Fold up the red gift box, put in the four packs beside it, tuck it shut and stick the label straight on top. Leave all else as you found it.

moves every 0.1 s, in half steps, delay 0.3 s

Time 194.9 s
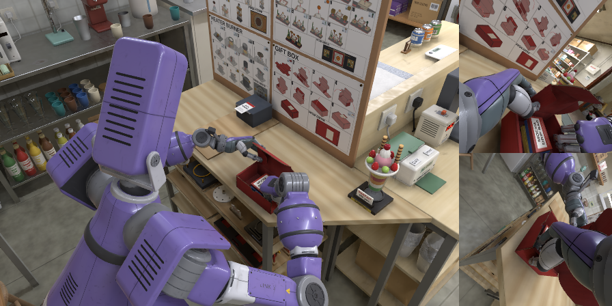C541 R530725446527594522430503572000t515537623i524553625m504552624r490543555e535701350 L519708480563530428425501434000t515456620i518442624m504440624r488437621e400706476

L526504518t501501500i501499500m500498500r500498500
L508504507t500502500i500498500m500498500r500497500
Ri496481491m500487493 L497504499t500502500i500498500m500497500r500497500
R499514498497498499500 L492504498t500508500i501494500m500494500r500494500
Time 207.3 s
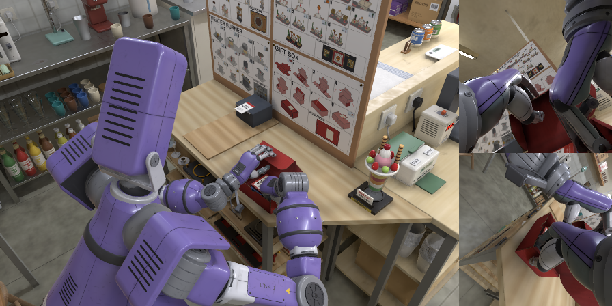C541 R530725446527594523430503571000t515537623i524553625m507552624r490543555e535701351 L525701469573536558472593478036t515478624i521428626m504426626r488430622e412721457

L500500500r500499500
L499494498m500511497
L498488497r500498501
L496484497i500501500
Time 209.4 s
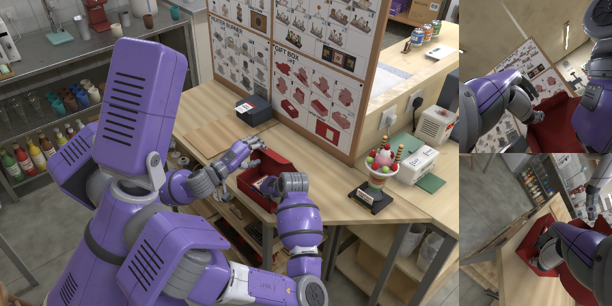C541 R530725446527594522430503571000t515537623i523553625m507552624r490543555e535701351 L517687462568550553460587469034t515478624i521429626m504429625r488429622e414719461

L477506508512530525500t501485496i500510498m500506499e448428571
L479506507509528525500t500497500i500503500m500501500e449424565
L477506508509528525500t500505501i500497500
L479506507511528524500i500493501
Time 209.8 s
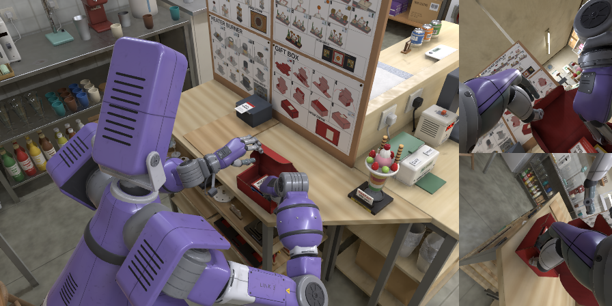C541 R530725446527594523430503571000t515537623i523553625m507552624r490543555e535701351 L513689463568558545441580486025t515472624i521434625m504432625r488432622e403707475

L481508506512530525500
L482508508510530526500
L483510510509528525500
L484512509509528525500
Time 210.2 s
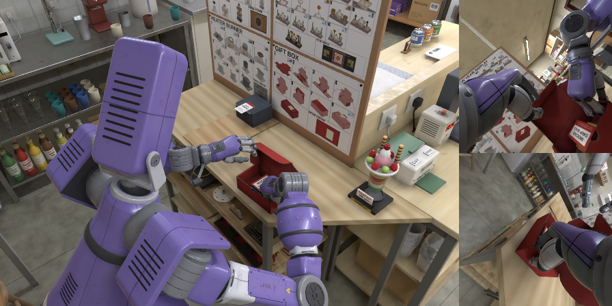C541 R530725446527594523430503571000t515537623i523553625m507552624r490543555e535700351 L508690464566566536427569506025t515473624i521433625m504433625r488432622e393691485

L487514510509528525500
L491516512511528524500
L493520513511528524500
L493522513510528526500
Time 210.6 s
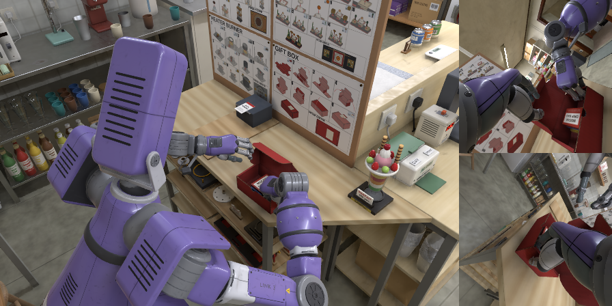C541 R530725446527594523430503571000t515537623i523553625m507552624r490543555e535700351 L504693466559575529420553527026t515474624i521433625m504433625r488432622e388676490

L493524513510528526500
L498524513509528525500
L498526513509530525500
L498528513509528525500
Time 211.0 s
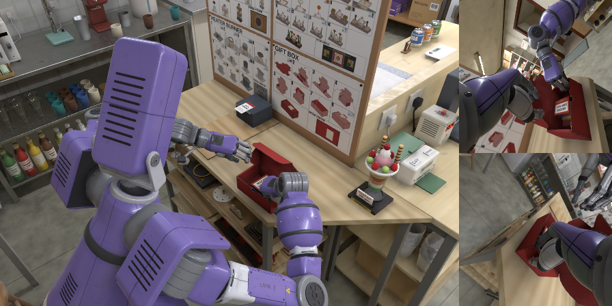C541 R530725446527594522430503571000t515537623i523553625m507552624r490543555e535700351 L502697468550583524419536547026t515474624i521433625m504433625r488432622e388668492

L498528513512528525500
L500528512512530525500
L500530512511530524500
L501534513511526524500t500499500r500501500
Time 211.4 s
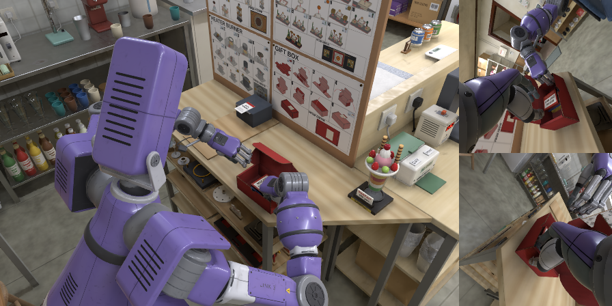C541 R530725446527594522430503571000t515537623i523553625m507552624r490543555e535700351 L501703471540589521426518565026t515474624i521433625m504433625r488432622e394666494

L508554518508520518500t500495499i500502500m500501500
Ri496480489m498483489 L516572521504512511500t500499500i500501500
L520576519503506505500t500494499i500503499
L518562515t500502500i500500501e521518497
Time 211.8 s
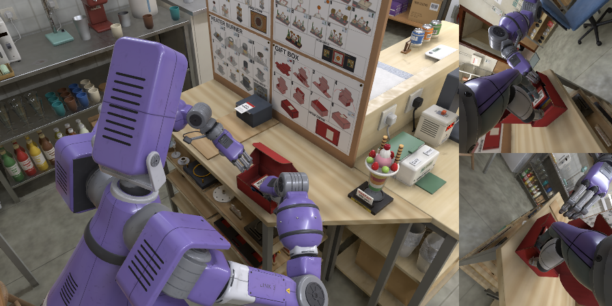C541 R530725446527594522430503571000t515537623i523553625m507552624r490543555e535700351 L500710473529593522439500579026t515473624i521433625m504433625r488433622e402667495

Rt505534483m500485492 L509534508i500499500
Lt500503501
L501502502
Rm501486492 Lt500499500i500503500m500502500r500503500
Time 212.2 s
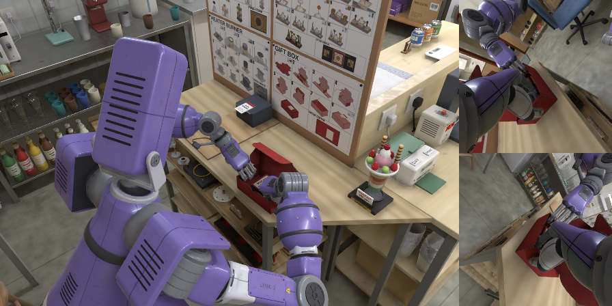C541 R530725446527594522430503571000t514537623i523553625m505552624r490543555e535701351 L504724477526594522443497582022t515470624i521434626m504434625r488433622e407671494

Lt500495500m500504500r500505500
L501502502i500504500m500504500r500505500
Rm500485491 Lt500496500i500504500m500504500r500505500
Lt500496500i500504500m500504500r500505500
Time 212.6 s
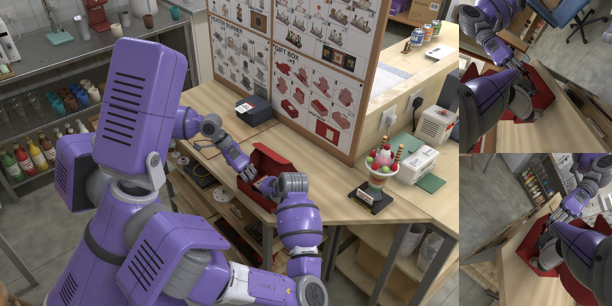C541 R530725446527594522430503571000t514537623i523553625m505552625r490543555e535701351 L504724477527594522442497582023t515472624i521435625m504435625r488435622e407671494

Lt500496500i500504500m500504500r500505500
Lt500496500i500504500m500504500r500505500
Lt500496500i500505500m500504500r500505500
Lt499496500i500499500m500504500r500505500
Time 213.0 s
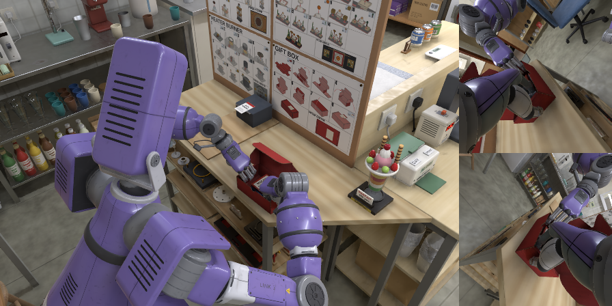C541 R530725446527594522430503571000t514537623i523553625m505552624r490543555e535701351 L504724477527594522442497582012t515466624i521440625m504440625r488442622e407671494

Lt499496500i500499500m500505500r500501500
L501502502t500499500i500502500m499500500r500502499
Lt502485494i499511496m500504497r500504498
Lt504471485i499519492m500508495r501506497
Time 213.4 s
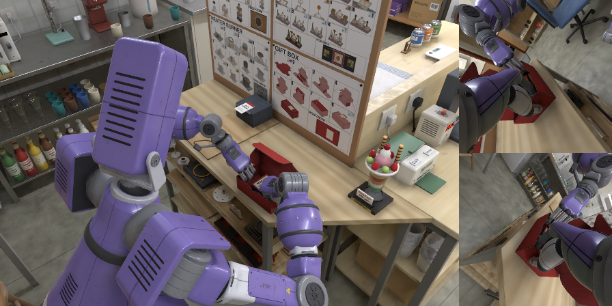C541 R530725446527594523430503571000t514537623i523553625m505552624r490543555e535701351 L504724477527594522442497582005t515462625i521441626m504444626r487446622e407671494

Lt505462477i498524488m501512493r501507497
Lt505463478i498523489m501511494
hold
L501502502t504464479
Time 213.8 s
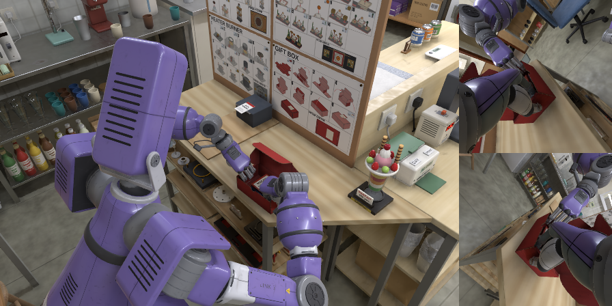C541 R530725446527594522430503571000t514537623i523553625m505552624r490543555e535701351 L504724477527594522442497582000t516460623i522444625m504445624r487447622e407672494

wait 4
Rt505534483i496480490m499484490
hold
L501504502
Rt503526489i497485493m499487493 L504508503
Rt501509497i499495498m499495498 L504510503
Rt500499500i500501500m501500500 L502512503
Rt501499500m503501500 L503516505499500503500
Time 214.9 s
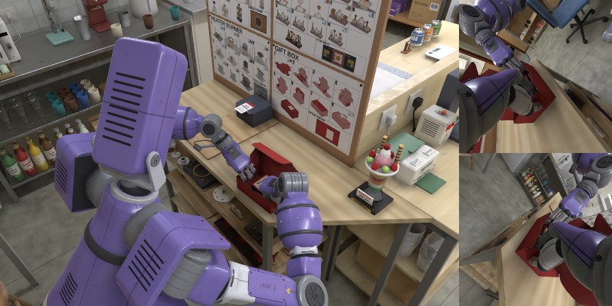C541 R530725446527594522430503571000t514537623i523553625m505552624r490543555e535701351 L504724477527594522443497582000t516460624i522444625m505445624r487447622e407672494

Rt501499500i500502500m501502500 L505518504
Rt500499500i500503500m501503500
Rt500495500i500507500m501508500r500499502
Rt500489500i501514500m501514500r500499505
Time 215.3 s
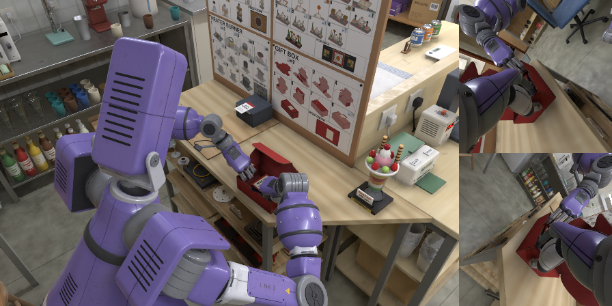C541 R530726446527594522430503571005t514535624i523555625m506554625r490543555e534701351 L504724477527594522443497582000t516460624i522444625m505445624r487447622e407672494

Rt501491500i501516500r500499505
Rt501495501i501514500r500499505
Ri501509500r500499505
Rr500499505
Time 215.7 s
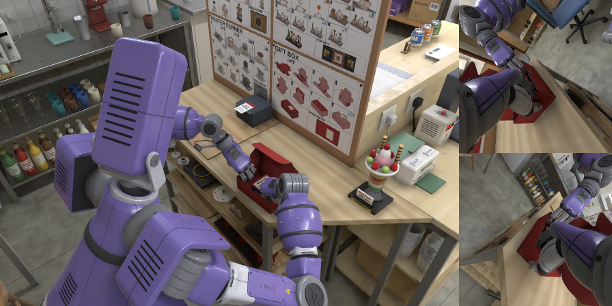C541 R530726446527594522430503571026t514526624i523566625m507566625r490542560e534701351 L504724477527594522443497582000t516460624i522444625m505445624r487447621e407672494

Rt500501500
R496496500i501501500
R486460492i501499501
R479424482501500502500t500496500i501503501m499504501
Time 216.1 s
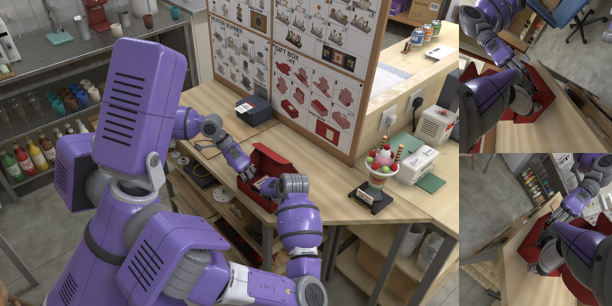C541 R530726446527594522430503571031t515525625i523574625m507569625r490540565e534701351 L504724477527594522443497582000t516460624i522444625m505445624r487447621e407672494

R489420476501508511500i500502500m499504500
R504438479500516521500i500501500
R520458482500522525500i499498500m500501500
R525476484500524528500i500497500
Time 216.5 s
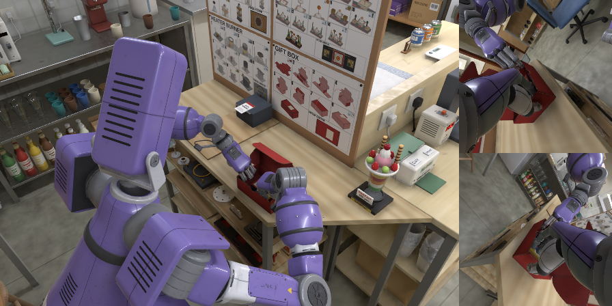C541 R527714442525594522431501573036t515523625i524575626m506572625r490540566e537697350 L504724477527594522443497582000t516460624i522444625m505445624r487447621e407672494

R528484484501526530500
R528486484502526529500
R528486484502526529500
R529488486502524529500
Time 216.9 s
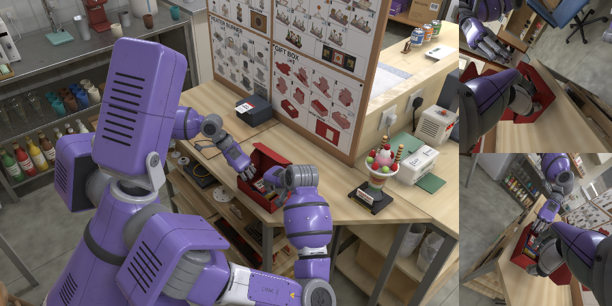C541 R530707438509598520446489583037t515521625i524573625m506573625r490540566e538696346 L504724477527594522443497582000t516460624i522444625m505445624r487447621e407672494

R527490487501524530500
R525490488501524530500t500497500i500502500m500502500
R525494491502526529500t500493500i500507500m500507500
R526496492502526529500
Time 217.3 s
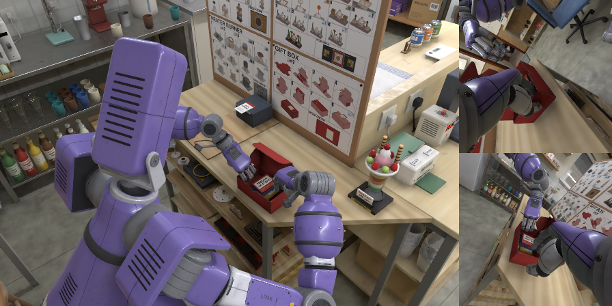C541 R535704435493598521465478591036t515521625i524573625m506573625r490540566e537697341 L504724477527594522443497582000t516460624i522444625m505445624r487447621e407672494

R524498493502526529500
R523498496501524527500
R523500496500524528500
R524500498502526529500
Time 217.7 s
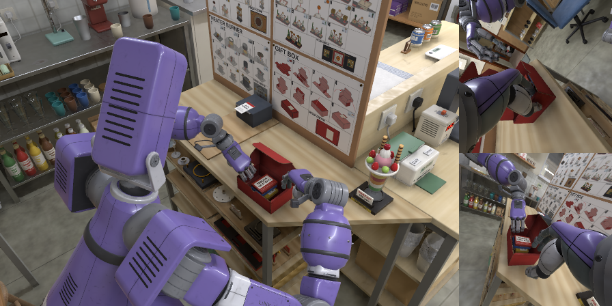C541 R539702433476594526489471595049t515515625i524579625m506579625r490540566e536699336 L504724477527594522443497582000t516460624i522444625m505445624r487447621e407672494

R521502497502526529500
R521504497502526529500
R521504497501524530500
R522504499501524527500
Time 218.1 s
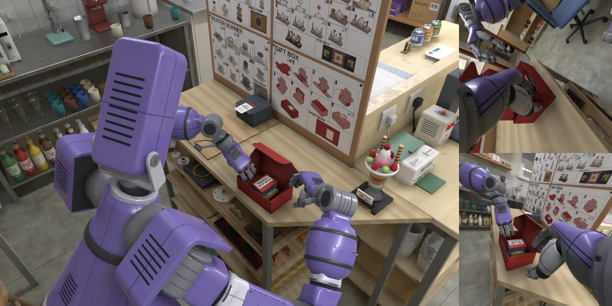C541 R543702432463587532512470595050t515515625i524579625m506580625r490540566e534700333 L504724477527594522443497582000t516460624i522444625m505445624r487447621e407672494

R521504497502526529500
R521504497502526529500
R520504498502524529500
R520504498501524527500
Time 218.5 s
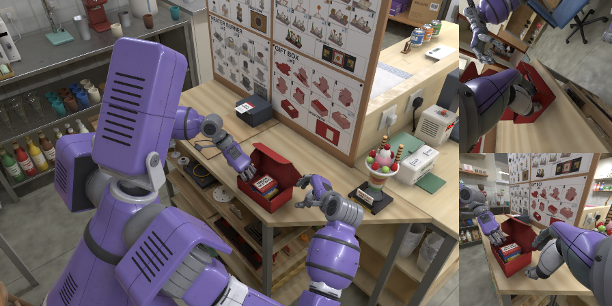C541 R547702432452578541535474590050t515515625i524579625m506580625r490540566e531703331 L504724477527594522443497582000t516460624i522444625m505445624r487447621e407672494

R520504498501526530500
R520504498501526530500
R520504498502524529500
R517504497501524527500
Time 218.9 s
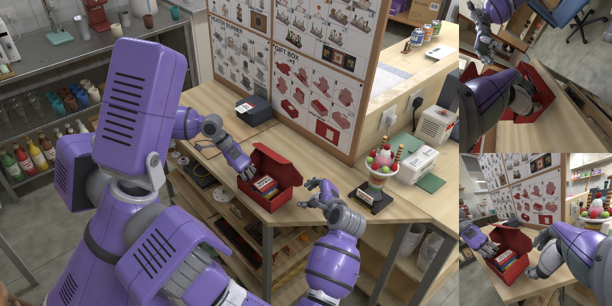C541 R551702431446567551555482582050t515515625i524579625m506580625r490540566e529705328 L504724477527594522443497582000t516460624i522444625m505445624r487447621e407672494

R520504498501526527500
R521506504502524529500
R536514531510514526500
R548524560517506522500
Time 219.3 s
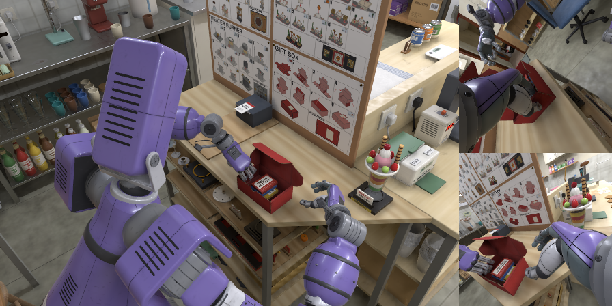C541 R554702431443555562571494570050t515515625i524579625m506580625r490540566e527706326 L504724477527594522443497582000t516460624i522444625m505445624r487447621e407672494

R552530581521502518500
R549528583520500514500
R534518584512500509500
R515508583
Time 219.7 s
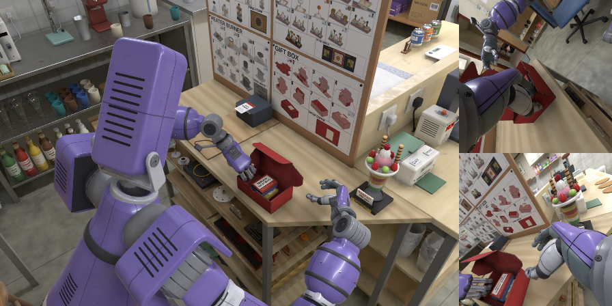C541 R562705441440537570576500565050t515515625i524579625m506580625r490540566e526710338 L504724477527594522443497582000t516460624i522444625m505445624r487447621e407672494

R488502564
R469500536
R469502518
R481502511
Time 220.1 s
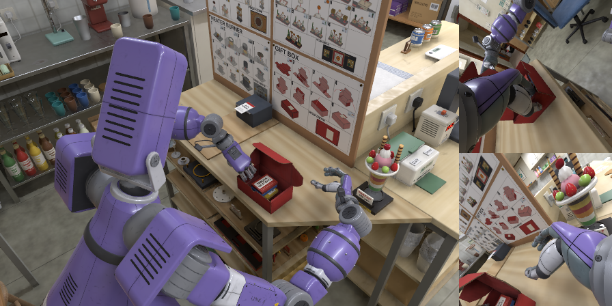C541 R565707457438531572576500565050t515515625i524580625m506580625r490540566e527709353 L504724477527594522443497582000t516460624i522444625m505445624r487447621e407672494

R492502507
R497502504
hold
hold
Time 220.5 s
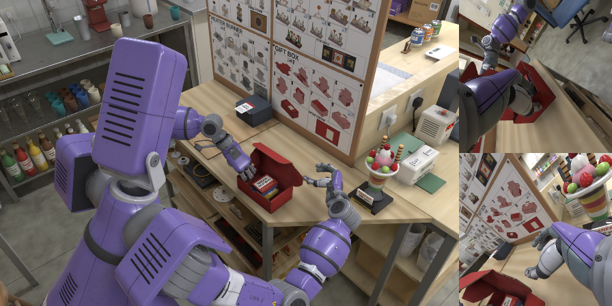C541 R560707459438531572576500565050t515515625i524580625m506580625r490540566e525711353 L504724477527594522443497582000t516460624i522444625m505445624r487447621e407672494

hold
R503502501
hold
R504504503
R505504504
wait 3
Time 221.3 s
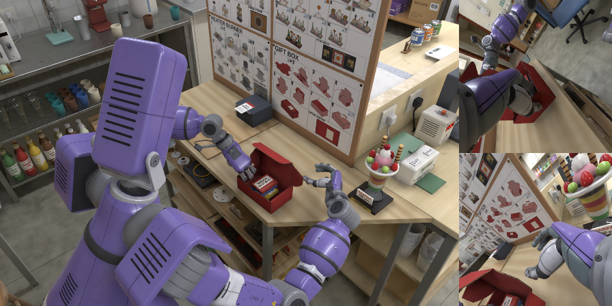C541 R560707459438531572576500565050t515515625i524580625m506580625r490540566e525711353 L504724477527594522443497582000t516460624i522444625m505445624r487447621e407672494

R497500499
R491500496
R487502489
R483504482
R479504480
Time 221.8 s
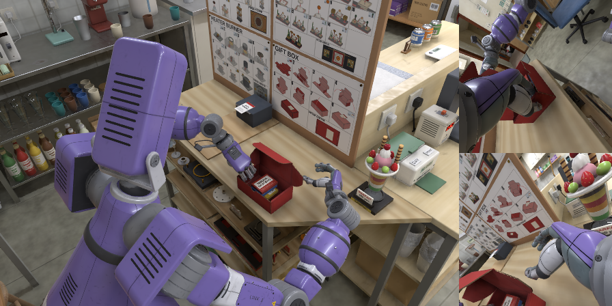C541 R559707459438531572576499565050t515515625i524580625m506580625r490540566e525711352 L504724477527594522443497582000t516460624i522444625m505445624r487447621e407672494

R475504480
R473504485
R471506489
R468508493
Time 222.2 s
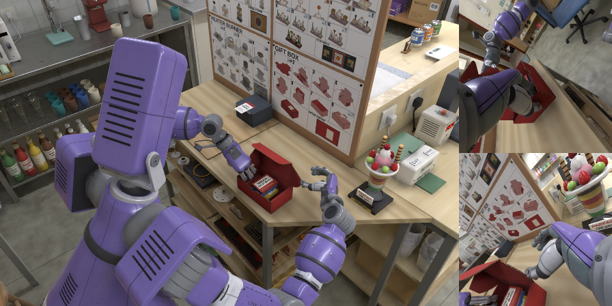C541 R555707454439531572576500565050t515515625i524580625m506580625r490540566e522714346 L504724477527594522443497582000t516460624i522444625m505445624r487447621e407672494

R469506499t500498500
R471506505
R472506511t500499500i500498500m500498500
R472504516
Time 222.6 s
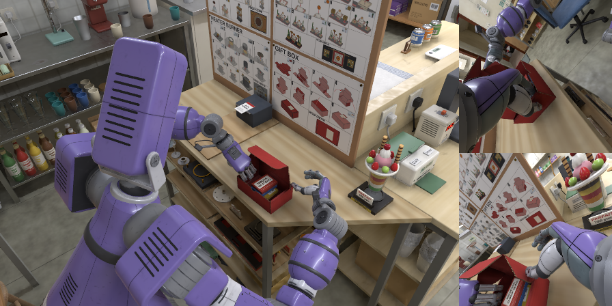C541 R548708452439531572576499565048t515517624i524580625m506580625r490540566e519716342 L504724477527594522443497582000t516460624i522444625m505445624r487447622e407672494

R474500519t500502500i500497500m500497500
R478498522t501504500
R481498522t501515498i499493499m500493498r500500498
R486498524t502527493i498487497m500487496r500500497
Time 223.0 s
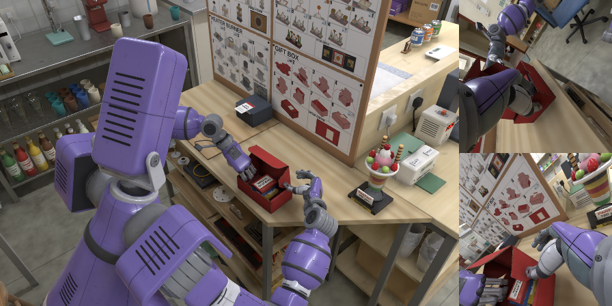C541 R542709455438531572576500565046t515516624i524578625m506577625r490540566e517718343 L504724477527594522443497582000t516460624i522444625m505445624r487447622e408672494

R488500523t503530491i498484497m500485496
R494500522t503525490i499485497m500486496r500500497
R495500516t501513495i499489497m499489497r500500497
R493500508t501511496i499487496m499487496
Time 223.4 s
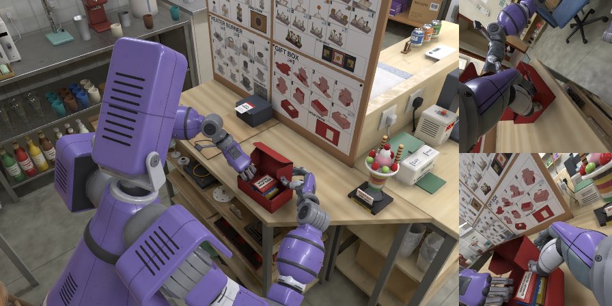C541 R539708459438531572576500565011t516540620i522566623m506566622r490540563e516718346 L504724477527594522443497582000t516460624i522444625m505445624r487447621e408672494

R488502502t500512495i499488496m499487496r500501497
R490504506t501515494i499487497m500487496
R495506512t502519491i499487496m500485494r500501497
R500506516t502521490i498487495m499484494
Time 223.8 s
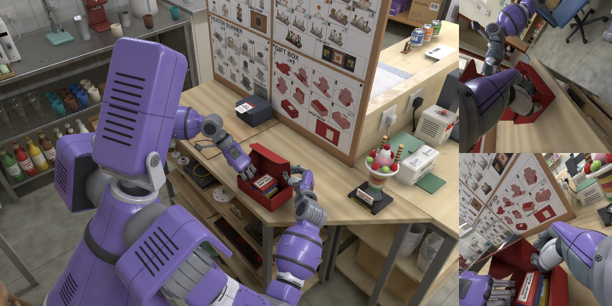C541 R538707461439531573576499565000t516545619i522558622m506560622r490541560e516718347 L504724477527594522443497582000t516460624i522445625m505446624r487448621e407672494

R501506518t502523489i498485494m498483493r500501498
R499506514
hold
hold
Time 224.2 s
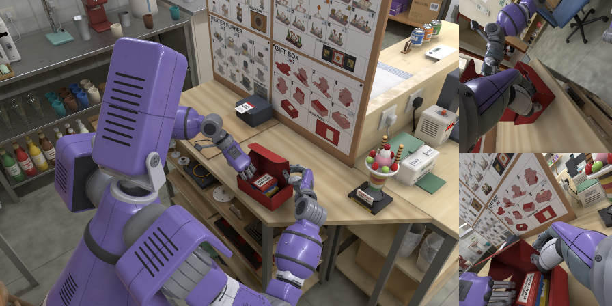C541 R539707462439531573576499564000t516545620i523557623m504558623r490542557e517718349 L504724477527594522442497582000t516460624i522445625m505446624r487449621e407672494

Rt503524487m504484492r500501499
hold
hold
hold
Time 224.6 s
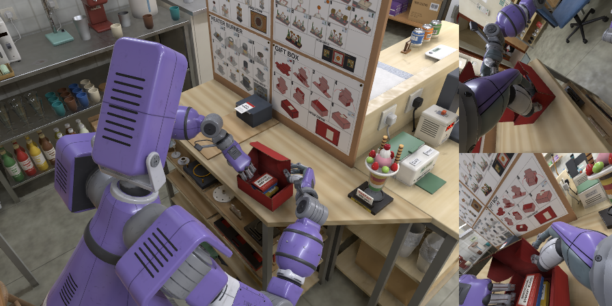C541 R539706462439531573576499565000t515544620i524557624m502558623r490543556e517718349 L504724477526594522442497582000t516460624i522445625m505446624r487449621e407672494

hold
hold
Rt501523488i496484493
hold
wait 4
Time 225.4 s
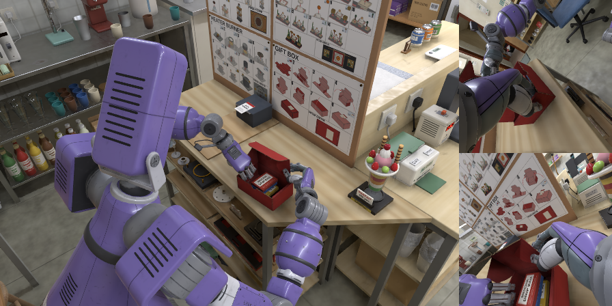C541 R539707463439531573576499565000t517544620i524557624m507558623r490543555e517718349 L504724478526594522442497582000t517461624i522445625m505446624r487449621e407672494

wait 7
Rt501522489m498483491
hold
hold
R496508509t501517492i497488494m498487493
R511508519t500506498i499496499m499495498
R522508531t500499500i500501500m500501500
R519506526t500499500i500501500
R508504509t499498500i500501500m501502500
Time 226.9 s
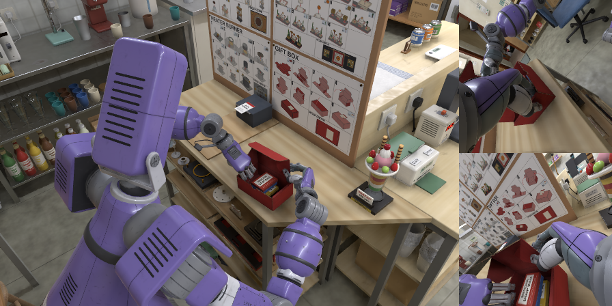C541 R540707463439531573576499565000t517544620i524557624m507558623r490543555e517717351 L504724478526594522442497582000t517460624i522445625m505447624r487449621e407672494

R499502498t500498500i500501500m500503500
R496502493t499492501i500506500m500506501r500499502
R494502490t499481502i501514500m500512501r500499505
R492502486t499473502i500520500m500515501r500499505
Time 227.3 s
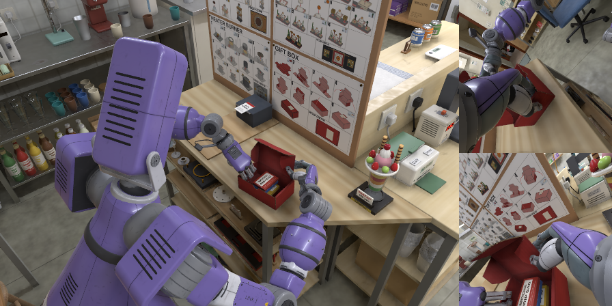C541 R542707466438531572576500565003t516542621i524559624m507560623r490543555e518716353 L505724478527594522442497581000t517460624i522444625m505447624r488450621e408672494

R492502482t499479502i500512501m499511501r500499505
R495502475t500492502i499504501r500499505
R502504471t500500501r500499504
R508504470r500499503
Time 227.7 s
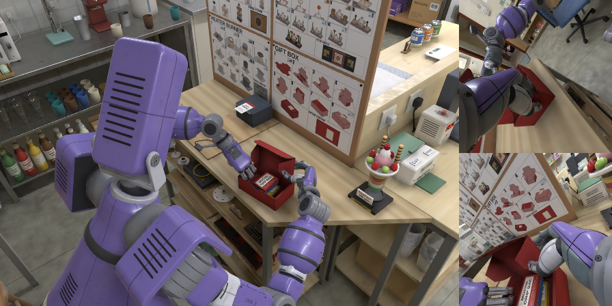C541 R541707464438531572576500565040t515520623i525576625m507574625r490542560e517717350 L505724478527594522442497582000t517460624i522444625m505446624r487449621e408672494

R515502469
R522502469
R533500472r500500501
R544500473
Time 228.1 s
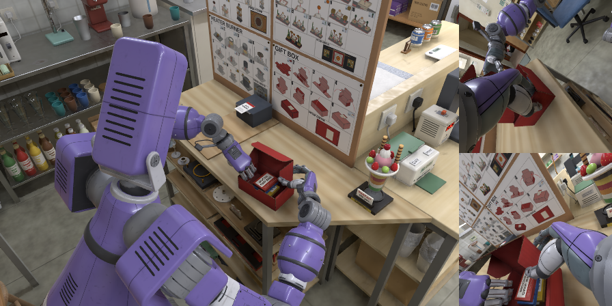C541 R541708457438531572576500565046t515516624i524577626m506577625r490541565e517718344 L505724478527594522442497582000t517460624i522444625m505446624r487449621e408672494

R549500477
R552500478
R547500482
R540500485
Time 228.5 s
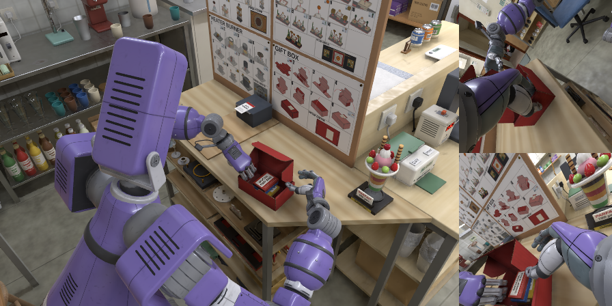C541 R548708451438531572576500565046t515516624i524577626m506577625r490540566e520715341 L505724478527594522442497582000t517460624i522444625m505446624r487449621e408672494

R527500491
R516502496
R509502500
hold
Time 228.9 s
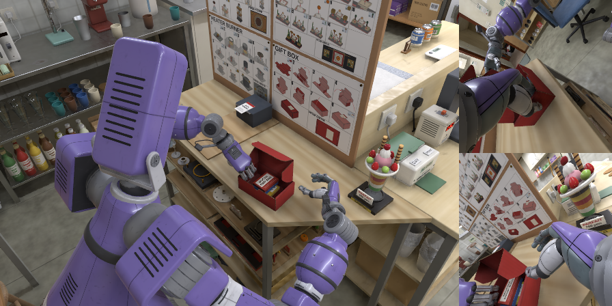C541 R557707447438531572576500565046t515516624i524577626m506577625r490540566e523713341 L505724477527594522442497582000t517460624i522444625m505446624r487449621e408672494

R503500501
hold
hold
hold
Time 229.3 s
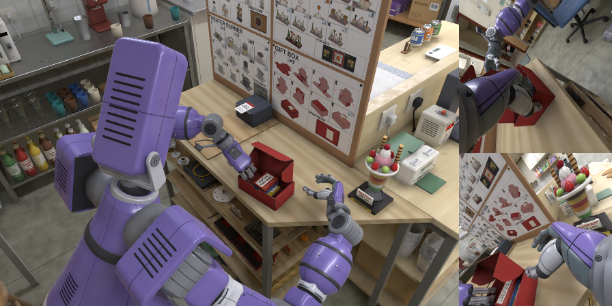C541 R559707447438531572576500565046t515516624i524577626m506577625r490540566e523713342 L505724478527594522442497582000t517460624i522444625m505446624r487449621e408672494

hold
R499502503
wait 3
L501502502500500500500
hold
R500500500 Li497524488
hold
